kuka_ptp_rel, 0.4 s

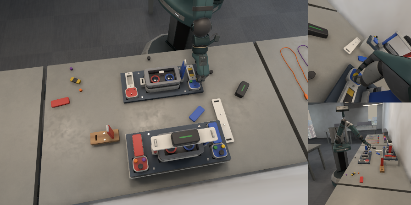R joints -57 23 118 1 -2, 343 460 64, 3 2 -100, 53 85 3, 3, tips 15 32 124, 16 57 126, 7 45 63. Torso joints 487. Base. Camera 806 658 826, -27 -28 -92, -77 64 3

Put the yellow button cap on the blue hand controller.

PTP_REL {A1 0.09, A2 0.73, A3 0.16, A4 -0.90, A5 -0.07}
GRIP(0.0)
